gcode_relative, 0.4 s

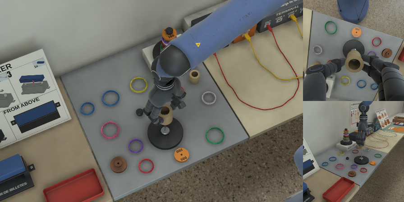R 631 44 177, 0 0 -100, 0 100 0, 42, tips 0 -32 176, 15 32 178, -15 32 178. Base. Camera 46 493 1584, 40 -27 -88, -61 -79 -3

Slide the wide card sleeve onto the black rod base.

G91 G1 X0.1 Y1.2 Z-72.6 A0.0 B0.0 C0.0 S27.1
